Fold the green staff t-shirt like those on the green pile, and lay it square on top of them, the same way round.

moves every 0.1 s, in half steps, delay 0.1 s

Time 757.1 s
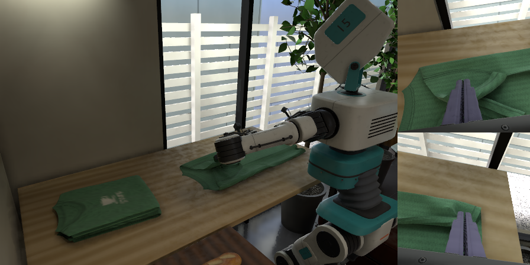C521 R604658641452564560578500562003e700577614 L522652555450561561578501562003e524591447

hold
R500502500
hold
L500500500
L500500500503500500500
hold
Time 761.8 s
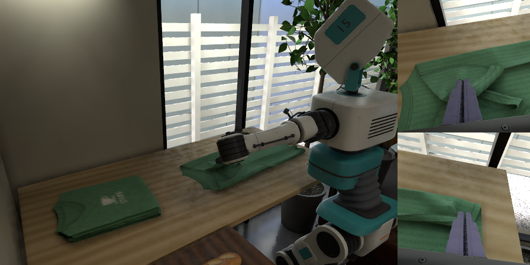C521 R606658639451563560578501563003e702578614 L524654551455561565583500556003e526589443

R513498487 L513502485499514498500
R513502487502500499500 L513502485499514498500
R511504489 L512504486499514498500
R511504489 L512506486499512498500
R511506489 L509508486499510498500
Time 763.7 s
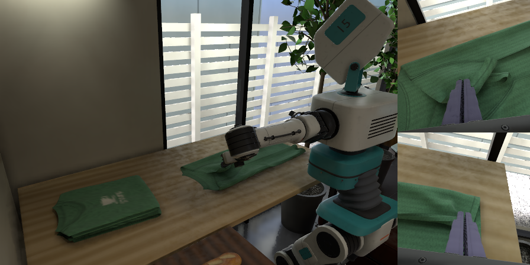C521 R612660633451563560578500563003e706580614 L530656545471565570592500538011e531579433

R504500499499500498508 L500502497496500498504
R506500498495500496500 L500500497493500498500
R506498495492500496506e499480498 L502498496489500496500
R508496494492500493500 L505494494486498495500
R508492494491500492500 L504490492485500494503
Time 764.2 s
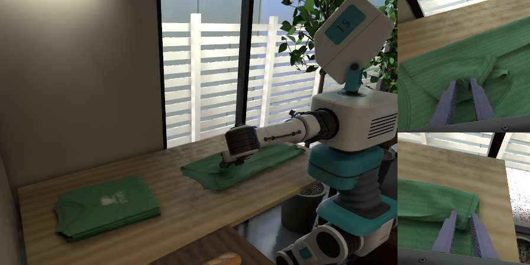C521 R614660632453567558578501563027e707577613 L530656544473570566592500539027e531578433

R507490492488500491500 L504488492485500494500
R505488494488500491500 L502486493485500494500
R505488496487500490500 L502488496482500493500
R503486498486500488503 L500486497481498492500
R502484499486500488500 L500486497480496490500
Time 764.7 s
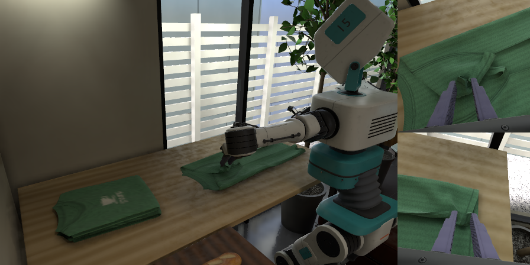C521 R615657631459576550578500563027e707570613 L531653542477580555592500539030e530579435

R500482497485500487500 L498484497480496490500
R500480497485500487500 L499482498481496492500
R502476499485500487500 L497480500481496492500
R502474499485502487500 L496478501480496490500
R500474500486502488500e487474493 L494476502481498492500
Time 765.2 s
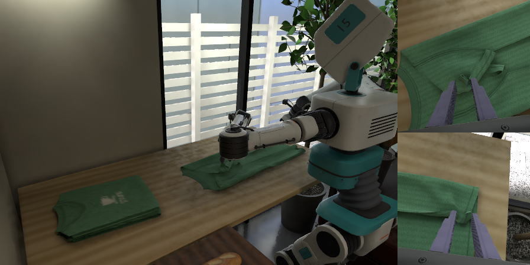C521 R616652630469587539578500563030e704562611 L531648541483591538591500542030e526584443

R498474501487500490500e488478494 L492478503484498492500e484508542
R498476501487500490500e489486496 L494478502484496492500
R497478502488500491500e488490497 L495480504486498495500
R497482502491500494500 L495486504489498496500
R497484500494500495500 L494488502492498496500
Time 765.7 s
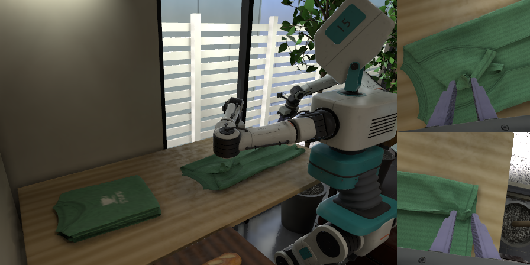C521 R615645630478594527578500562030e701557610 L529642542489597523590500544030e522588454

R500488500495500496500 L497490502493498498500
R498494501
L500500500500500500500
hold
hold
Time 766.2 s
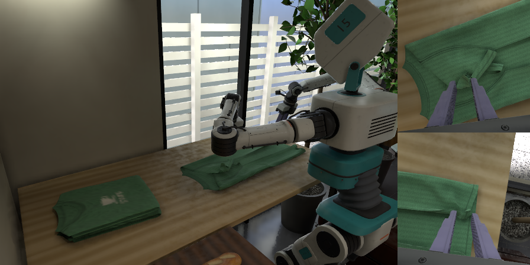C521 R615642631480595524578501562030e700556609 L528640543491598518589500545030e521589458

R510500490502498499500 L500506503497500500496
R522500476503494500500 L498514507495498496489
R533500464502490503500 L497522510491498494500
R543504454502488503503 L496528511488498494483
R544506452504486502500 L495530514488498494500
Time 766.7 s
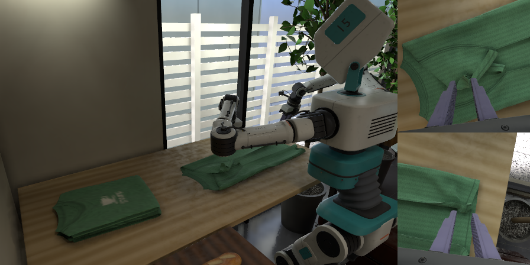C521 R619642626478595524575500566030e705555609 L528643544493599514589500546026e520590461

R542508453504484502500e548498491 L496530511488498494500
R539508455502484503500e546500490 L496528508488498494500
R535510460502486503503 L496526505488498494500
R530512467501488502500 L498524504492498496500
R525516471501490502500 L500524503496500498503
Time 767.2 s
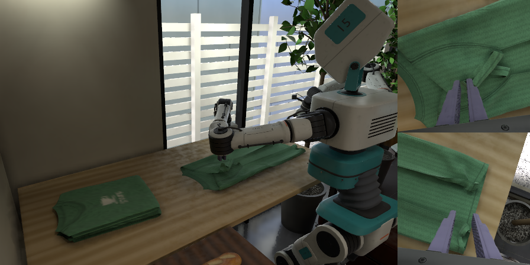C521 R631644613472593525565500576033e719556607 L527651546499600502588500548013e520594471

R524520472502492503500e529524498 L500520503
R523526475502492503500e530536500 L498520504
R518528481501492502500e526532501 L498518504
R513528485501494502500e518526501 L500516503500500500494
R510526487501494502500e513524500 L500512500
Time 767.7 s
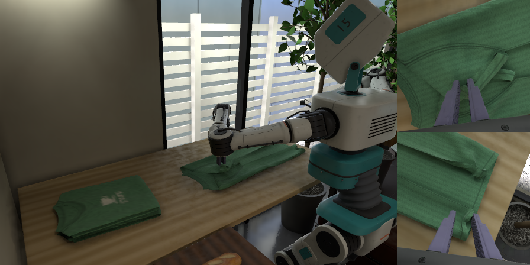C521 R637650606467592524559500581033e727563606 L527657547500600500588500548016e520596473

R508522491501496502500e511524501 L500510500
R505516494501496502500e508524501 L500506500500500500492
R502512496e508520501 L500504500500500500495
L500504500500500500505
R500502500
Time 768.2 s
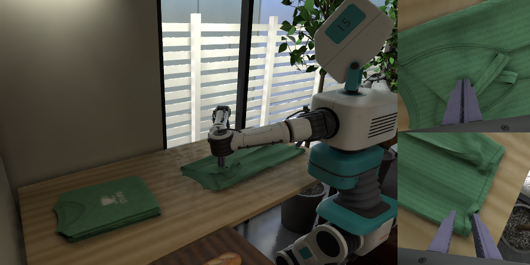C521 R639656604465591524555499583033e730569607 L527659547500600500588500548003e520597473

hold
hold
hold
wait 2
L500504500
L500510500
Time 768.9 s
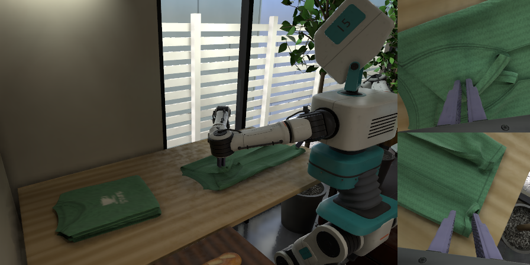C521 R639656604465591524555500583033e730570607 L527659547500600500588500548010e520597473

L500516500498498501500
L500520500
L500518500
L500512500
L500508500
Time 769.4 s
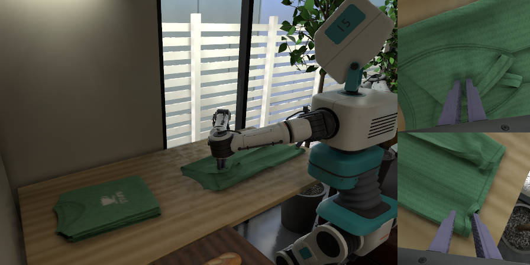C521 R639656604465591524555500583033e730570607 L527663548500600500588500548010e520598473

hold
hold
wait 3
L500492500
L500480500503502500500
L501466502504502502500
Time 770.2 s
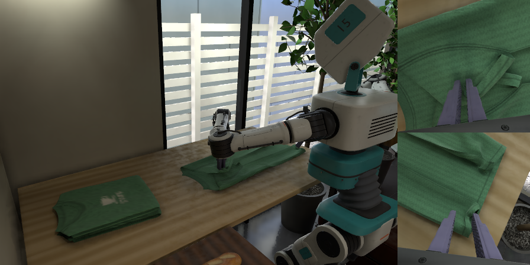C521 R639656604465591524555500583033e730570607 L527662548500600500588500548010e520598473

L505452504505502504503
L508446507507502502500
L509450508507502502504
L510462510507502502500
L514476515507502502500
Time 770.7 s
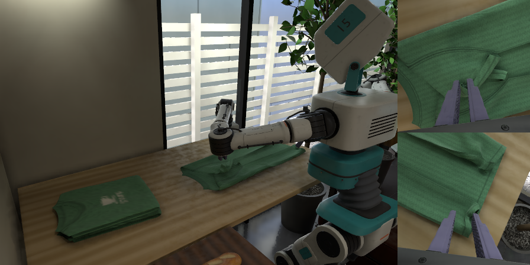C521 R639656604465591524555499583033e730570607 L528650549497600506589500546014e520595472

L519482525508502504500
L527486535508504504505
L534488544508504504500
L542490551510504503503
L547490562511504504500
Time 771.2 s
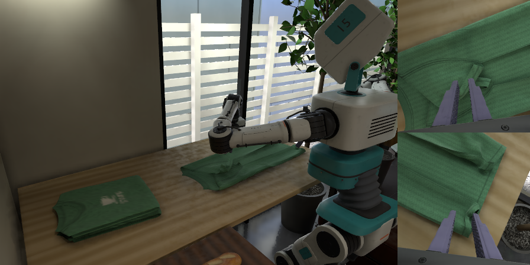C521 R639656604465591524555499583033e730570607 L536645558494599514590500544022e520595477

L552490568511502504503
L555492571510502503500e512502569
L554492574510504503503
L557492577511504504500
L558496576511504504500
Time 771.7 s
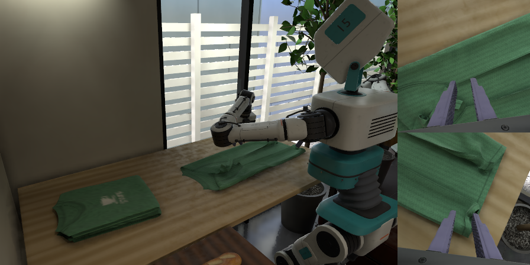C521 R639656604465591524555499583033e730569607 L550643578491597523591499541028e523597496

L556496573511504504500
L555496571511502504500
L551498567511502504500
L550500562510504503503
L548502559510504503500
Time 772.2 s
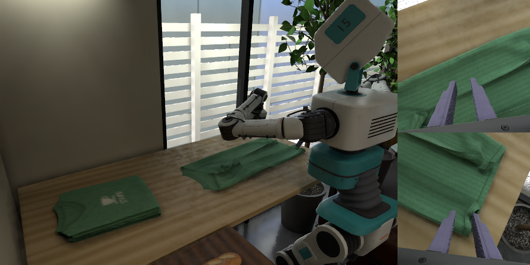C521 R639656604465591524555499583033e730569607 L565642597488594532592499538028e532598515

L548504559508504504500
L549506561508502504500e539496548
L550508562510502503500e540494545
L551512559510504503500
L549514558508504504500
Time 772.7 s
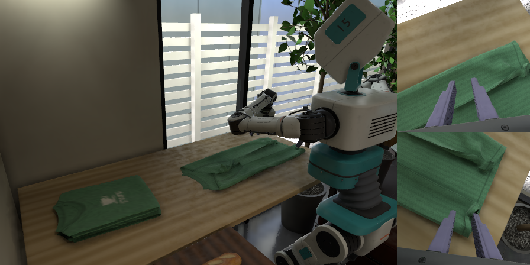C521 R639656604465591524555499583033e730569607 L579644614486591539593499536031e543598529

L547514558507502502500
L547516558508502501500
L544516554510504503500
L542516551508504504500
L538518549508502504500
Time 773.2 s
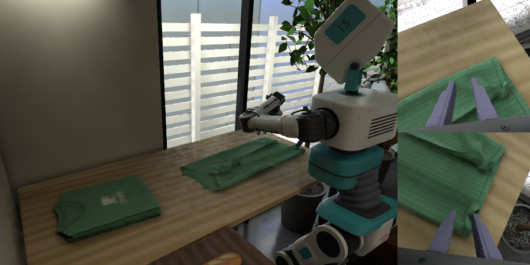C521 R639656604465591524555499583033e730569607 L592648630484588545594500533031e556599539

L535518546508502501500
L530518540506502501500
L527518535506502501500
L524518532
L519518528504500502500
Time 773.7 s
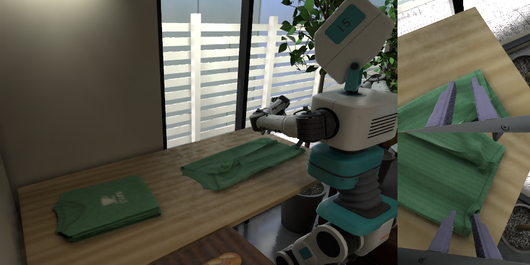C521 R639656604465591524555499583033e730569607 L601653641484585550595500531031e569601545

L514514522
L512512516503500500500
L509510511
L506506508
L504502505
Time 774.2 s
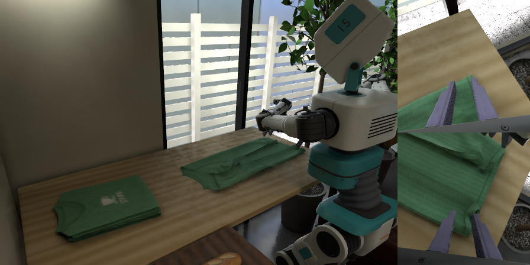C521 R639656604465591524555499583033e730570607 L604657646483584551595500532031e577602548

hold
hold
R500502500
R500510500
R500520500500500500503
R499526498
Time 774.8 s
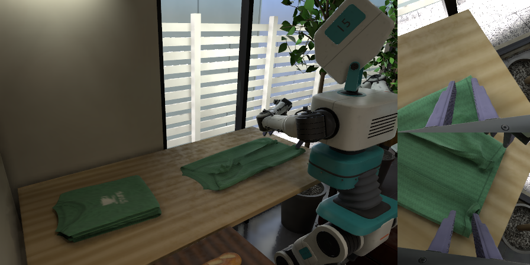C521 R639658604465591524555499583033e730570607 L605657647483584552595500531031e577602548

R499526498
R499526498
R498524501
R500520500
R500516500
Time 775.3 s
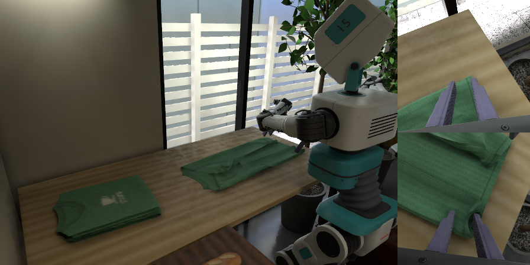C521 R638664604465591524555499583036e728574608 L605657647483584552595500532031e577602548

R502514499498500501500
R502510499
R502508499499500498500
R502506499
hold
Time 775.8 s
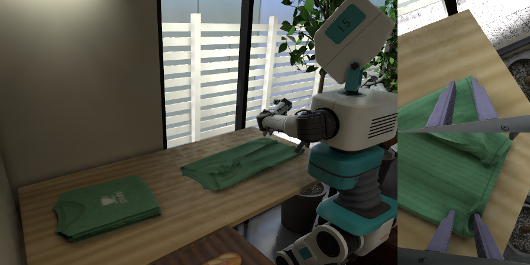C521 R638664604464590523555500584036e729575608 L605657647483584552595500532031e577602548

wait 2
R502506499499500498490
R502506499499500498490
R502506499500500500490
hold
R503508500499500498503
hold
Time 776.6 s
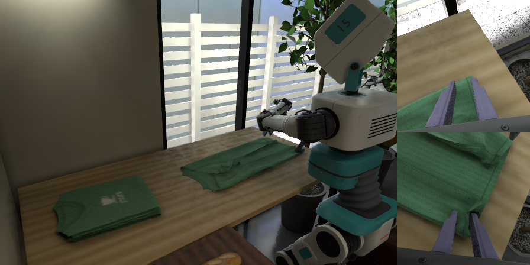C521 R638664603464590523555500584026e729575608 L605657647483584552595500532031e577602548

R502506499500500497490
R502506499500500497490
R502508499499500498490
hold
R504506502
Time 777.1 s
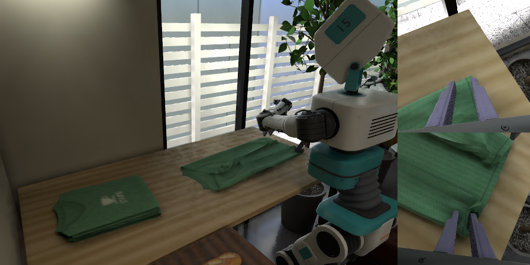C521 R638664603464590523555500584019e729575608 L605657647483584552595500532031e577602548

hold
R503506500500502500493
hold
R503508500500500497493
hold
hold
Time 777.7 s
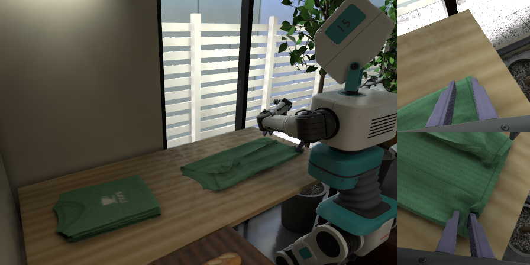C521 R638664603464590523555500584016e729575608 L605657647483584552595500531031e577602548

hold
R504508502499500498494
R504506502
R504506502502502499503
hold
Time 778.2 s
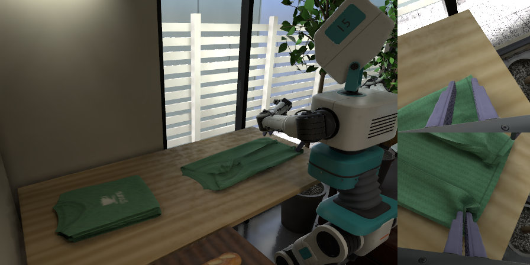C521 R638664603464590523555501584005e729575608 L605657647483584552595500532031e577602548

R503506500499500498495
hold
hold
R503508500
hold
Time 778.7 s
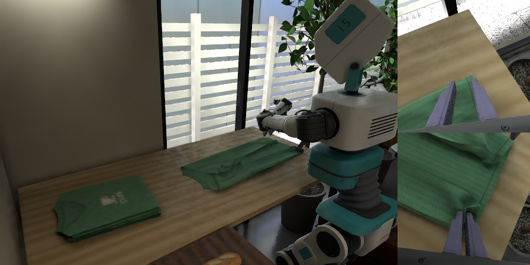C521 R638664603464590523555500584003e729575608 L605657647483584552595500532031e577602548

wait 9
L498508501
L497518502
L498524504500500500503
L500524503
L500524503500500500504
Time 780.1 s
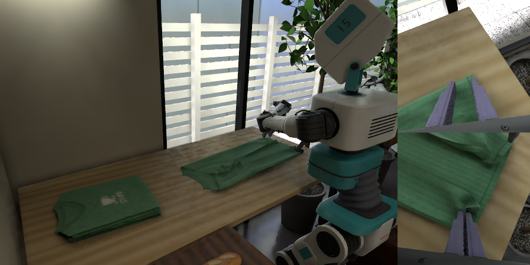C521 R638664603464590523555500584003e729575608 L604660647483584552595500532031e578603547

L497526502
L500522503
L498518501
L498518501500498500500
L497516500
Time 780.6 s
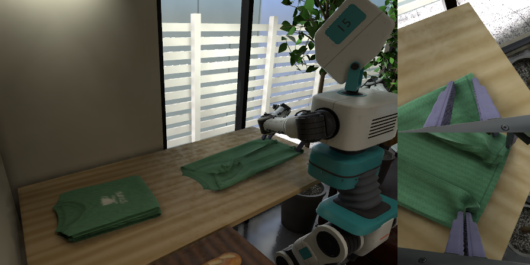C521 R638664603464590523555500584003e729575608 L604664648483583552595500531035e579605547

L497514500
L497512500
hold
L498510501
hold
hold
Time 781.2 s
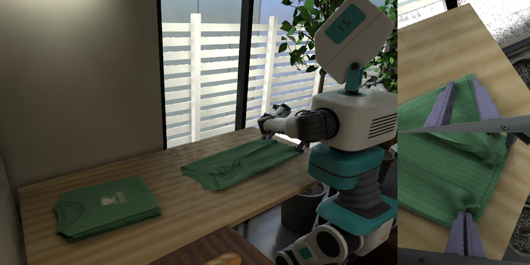C521 R638664603464590523555500584003e729575608 L604664648482583553595500532035e579605547

L497510500497500500490
L497510500497500500490
L498508501500500500490
hold
L497510500498500501503
hold
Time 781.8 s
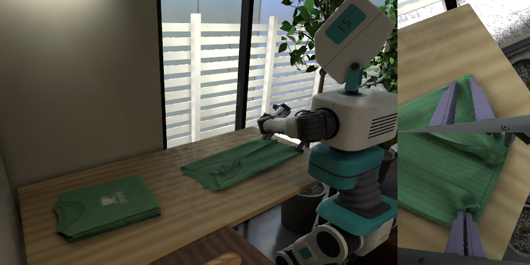C521 R638664603464590523555500584003e729575608 L604664648483583553595499532026e579605547

L497510500497498500490
L497510500497498500490
L497510500497500500490
hold
L497510500498500501493
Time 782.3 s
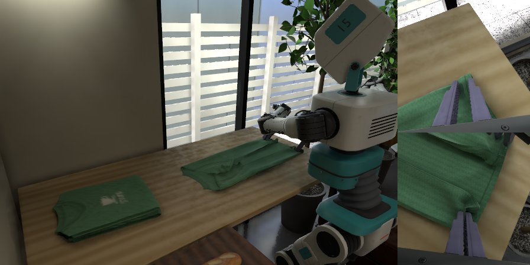C521 R638664603464590523555500584003e729575608 L604664648483583552595500532019e579605547

hold
hold
hold
L497510500499498498495
hold
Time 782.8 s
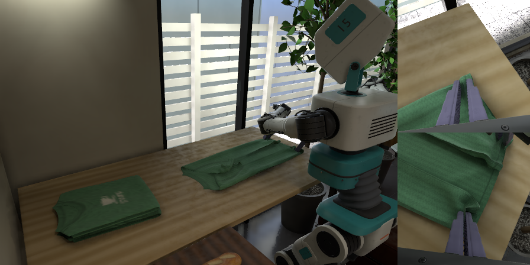C521 R638664603464590523555500584003e729575608 L604664648483583553595500532007e579605547

hold
hold
L497512500498500501495
hold
L499510498
hold
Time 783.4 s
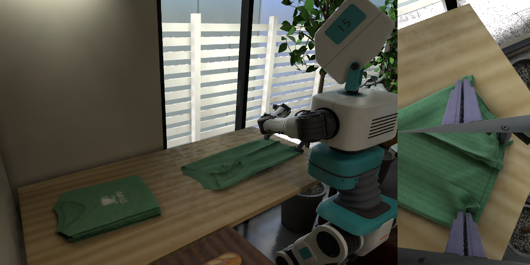C521 R638664603464590523555500584003e729575608 L604664648482583553595500532003e579605547

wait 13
R504502502 L499506498
R504496502497502500500 L497498500499498498500
R501484502494502499500 L497486500
R500472500494502499500 L499474498500498497500
R500466500493502500500 L499466498502496496500
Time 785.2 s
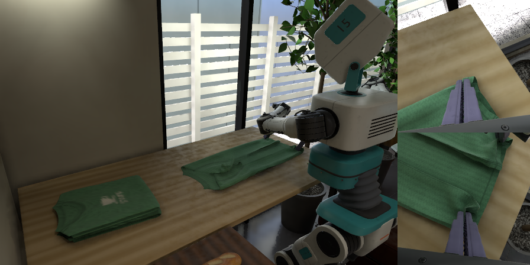C521 R638662603464591521556502583003e730574607 L604662648483583553595499533003e578605547

R500466500493502500500 L497466500503496498500
R501464502494502502500 L497466500503498498500
R501466502493504500500 L499466498503498498500
R500466500493504500500 L500464500502496496500
R500464500493502500500e511480491 L498464501502496496500
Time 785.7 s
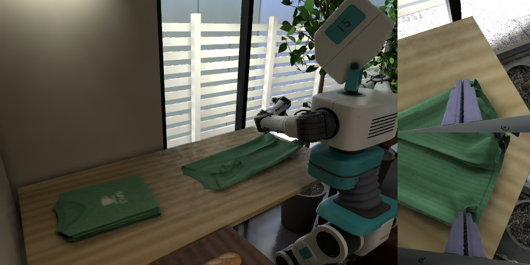C521 R639652604464592516558508581003e734570605 L603652647484582554594495535003e575602547

R501464502493502500500 L497466500
R501466502493502500500 L499466498503498498500
R500474500494502502500 L500474500503496498500
R500480500496502501500 L498482501
R500490500 L500490500
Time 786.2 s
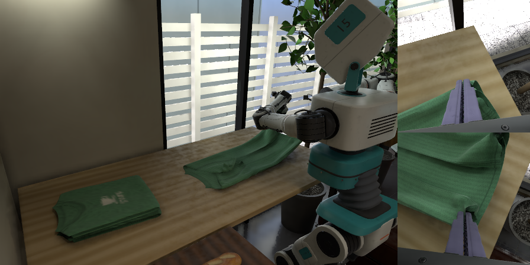C521 R639643604463592511559514579003e737567603 L603643647484582555592492538003e573599547

hold
hold
hold
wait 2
R500490500497502502500 L500490500502500499500
R500476500495502504500 L500476500503500498500e490486500
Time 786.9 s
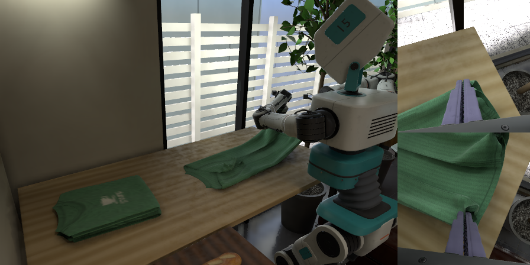C521 R639642604463592511560514579003e737566603 L603642647484582556592492538003e573598547

R500462500492502503500 L500460500506498498500
R497450500491504504500 L500448500506498498500
R496442498489504506500 L500442500508498497500
R498438497489504506500 L500438500508498497500
R499438498489504506500 L499438498508498497500
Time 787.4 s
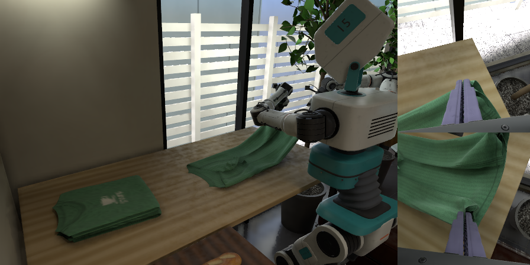C521 R638629603459591505561523576003e740565600 L603629647485579560591488539003e570594547

R497438500489506506500e506484491 L499436498508498497500
R498440497486504505500e506482491 L498436497508498497500
R496438495488504507500 L498436497509498496500
R496436495489504506500 L498436497508498494500
R495432496488504504500 L498434497508498497500e492466499
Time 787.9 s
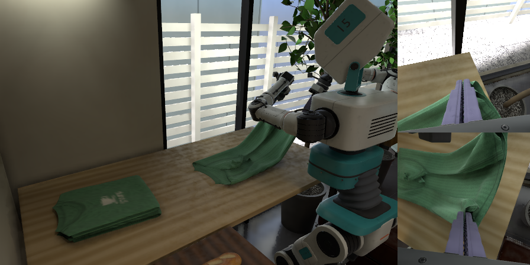C521 R637612603454589497563535570003e742561598 L602612646487574566590481539003e567588547

R494428495487504503500 L494430495508498497500
R492428493487504503500 L491428494508498497500
R488430491487504503500 L488428491508498497500
R487432490487504503500 L487432490508498497500
R486442488486504505500 L484442489509498496500
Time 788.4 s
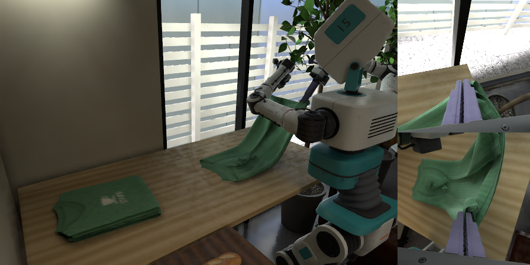C521 R635592601452587488564544563003e739556598 L600592644488570571589476539003e565580546

R483454488488504504500 L482454486506498495500
R477466483490502500500e478476501 L477464483501498494500
R470474477492500499500e471472502 L472472476496496491500
R463480471494498499500 L461480469493496490500
R457484467494498499500 L456484466493496490500
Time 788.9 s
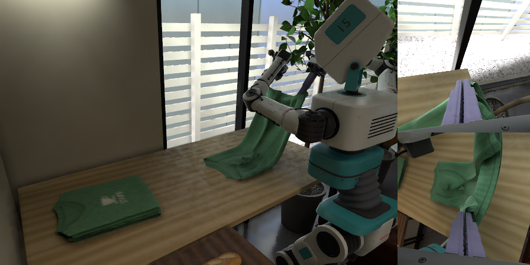C521 R629581596451585481565551557003e733550599 L593581639491570571586469541003e560576543

R457488467 L457488467494496492500
R461492469496500501500 L463494471492498493500
R472496476 L473498478494498495500e479494486
R479498483497500500500 L481500485
R490500490 L490500493499498498500
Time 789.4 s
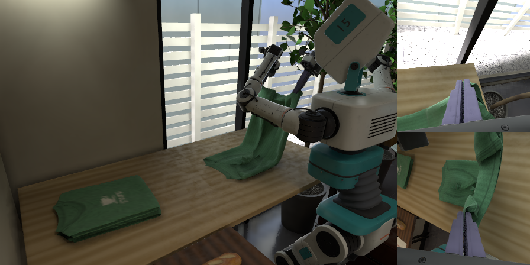C521 R619579588451584478565552556003e724545600 L583579631494574567583466545003e553575539

hold
hold
hold
hold
hold
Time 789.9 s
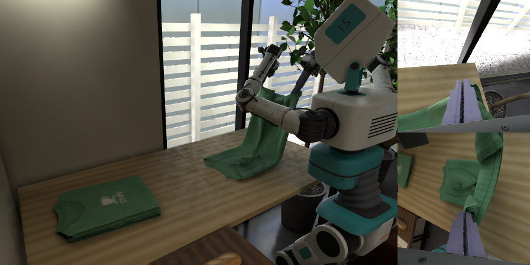C521 R618579587451584477565552556003e722544600 L583579631494574567582466546003e552575538

hold
hold
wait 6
Re495506504
Re489522516
R498500501e485536524
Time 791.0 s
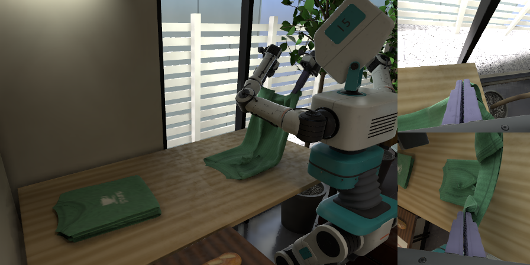C521 R618579587452585477565552556003e722545600 L583579631494574567582466546003e552575538

Re478552534
Re481546527 L500500500
Re479538521
Re476540521
R499500498e475540519
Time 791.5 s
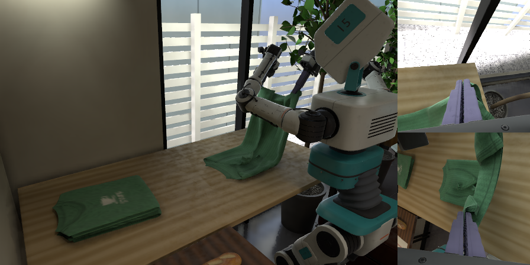C521 R618579587452585477565552556003e718555607 L583579631494574567582466546003e552575538

Re473542518
R498502497e474530512 L496502498
R492506493499498498500e478514507 L492506493499500498500
R485512487500498497500 L486512488496500495500
R477520483502500496500 L478518484495500494500
